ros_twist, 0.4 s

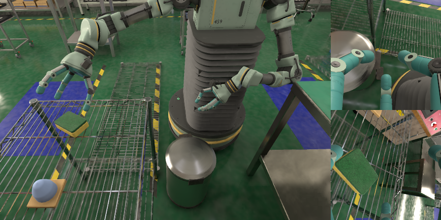R 552 -612 793, 73 -38 -57, -15 -90 41, 135, tips 0 -76 147, 65 38 147, -65 38 146. L 332 -120 548, 7 -76 -64, -77 -45 46, 42, tips 0 29 147, 25 -14 147, -25 -14 147. Camera 1006 -288 1161, -73 -1 -69, 1 100 -2

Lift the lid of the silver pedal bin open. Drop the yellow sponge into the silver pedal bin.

right_twist: {linear: {x: 0.000, y: 0.000, z: 0.000}, angular: {x: 0.00, y: 0.00, z: 0.00}}
right_gripper: {position: 0.135}
right_thumb: {thumb_x: 0.000, thumb_y: 0.000, thumb_z: 0.000}
right_index: {index_x: 0.000, index_y: 0.000, index_z: 0.000}
right_middle: {middle_x: 0.000, middle_y: 0.000, middle_z: 0.000}
left_twist: {linear: {x: 0.006, y: -0.013, z: -0.150}, angular: {x: 0.02, y: -0.50, z: -0.45}}
left_gripper: {position: 0.042}
left_thumb: {thumb_x: 0.000, thumb_y: 0.000, thumb_z: 0.000}
left_index: {index_x: 0.000, index_y: 0.000, index_z: 0.000}
left_middle: {middle_x: 0.000, middle_y: 0.000, middle_z: 0.000}
